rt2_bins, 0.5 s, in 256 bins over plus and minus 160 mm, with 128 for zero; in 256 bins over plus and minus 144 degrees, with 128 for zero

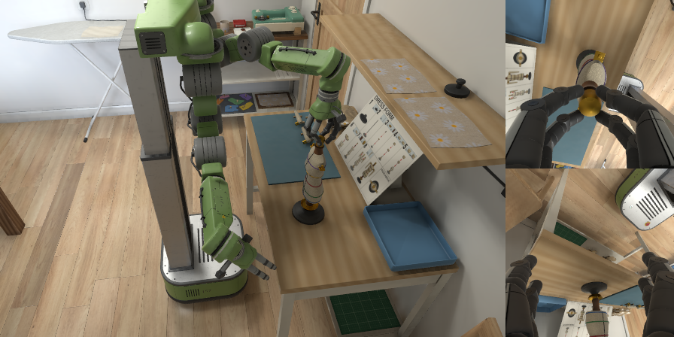R 178 -568 121, 36 37 -86, -64 76 6, 126, tips 18 -74 147, 18 74 147, -18 74 147, -18 -74 147. L 441 -318 364, 0 0 -100, -97 -25 0, 13, tips 19 14 146, 18 -15 146, -18 -15 146, -18 15 146. Base. Camera 84 -1189 1049, 12 74 -67, 99 -15 1

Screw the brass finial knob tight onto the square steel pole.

0 128 128 128 128 128 128 0 128 128 128 128 128 128 128 128 128 128 128 128 128 129 128 128 128 84 254 128 123 126 128 134 126 128 135 125 128 122 126 128 128 128
